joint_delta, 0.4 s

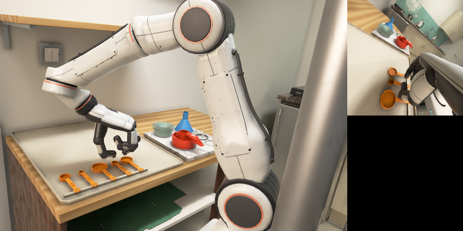R joints -15 17 103 -68 114 98, 495 -15 932, -11 -8 -99, -41 -90 12, 6, tips 25 47 155, 25 86 157, 9 62 105, -14 57 94, -30 55 84. Torso joints 430. Base. Camera -110 490 1328, 60 -75 -30, -76 -64 9

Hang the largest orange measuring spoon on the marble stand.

R405439598486355530499t500501500i500500500m500500501r501500500l501500500
